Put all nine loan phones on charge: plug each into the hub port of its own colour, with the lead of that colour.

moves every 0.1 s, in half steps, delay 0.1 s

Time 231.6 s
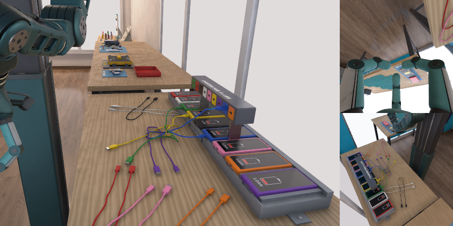C521 R426557341488594467565483426028t500478636i519511637m481511636e443503412

R501468502e500466500
R500486500
hold
hold
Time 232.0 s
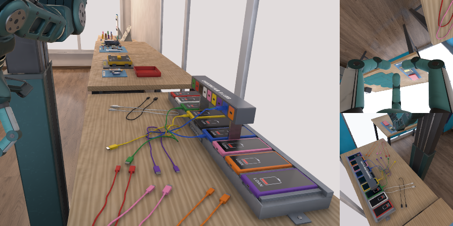C521 R426553341488594468565483426028t500478636i519511637m481511636e443499413

hold
hold
B499500501
B490500505
B475500512
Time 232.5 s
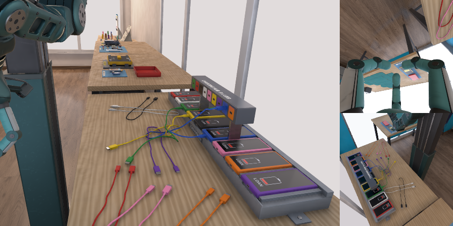C521 R426553341488594467566483427028t500478636i519511637m481511636e442499412

B461499519
B457499522
B463499519
B478500510
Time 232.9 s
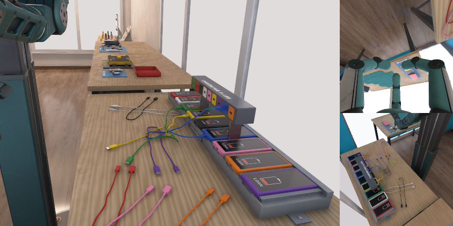C521 R416553335491594467570482430028t500478636i519511637m481511636e430499408

B493500506
B501500510
B502500521
B501500533
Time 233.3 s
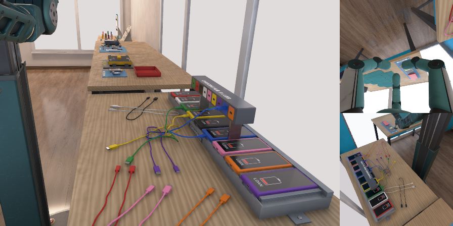C521 R421553336491594467572483433028t500478636i519511637m481511636e430499409

R493500498 B500500543
B499500552
R497500499 B499500559
B500500567
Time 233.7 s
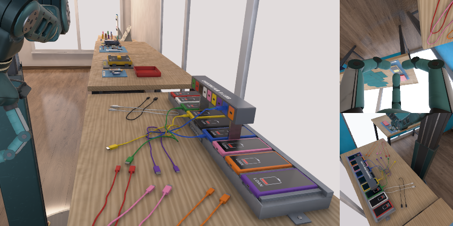C521 R437553339497594466581482444028t500478636i519511637m481511636e437499413

B500500573
B500500578
R499498503 B500500581
B500500583
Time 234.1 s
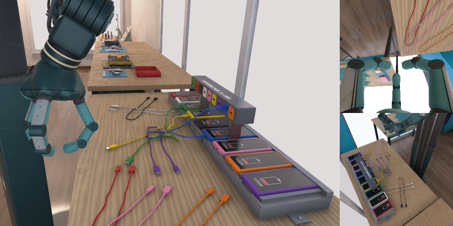C521 R465553350504594466591483463028t500478636i519511637m481511636e447499421

B500500583
B500500582
B500500580
B500500577
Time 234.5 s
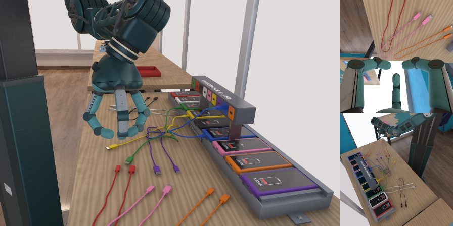C521 R489553368512594468597483486028t500478636i519511637m481511636e456499433

B500500571
R497500499 B500500565
B500500557
R499500498 B500500549
